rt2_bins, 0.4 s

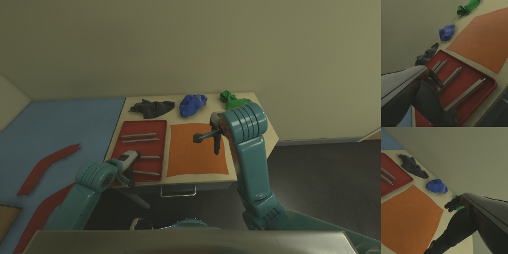R 400 -85 1024, 0 0 -100, 100 0 0, 96, tips 15 -12 123, 21 106 124, 4 106 125. L 354 231 852, 0 0 -100, -100 9 0, 35, tips 16 -11 115, 16 -78 110, 6 -44 74. Base. Head 0 52. Camera 121 0 1427, 62 0 -78, 0 -100 0

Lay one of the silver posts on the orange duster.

0 128 128 128 128 128 128 0 128 128 128 128 128 128 128 128 128 127 130 124 128 128 126 212 128 120 127 129 134 128 128 128 128 128 128 128 128 128
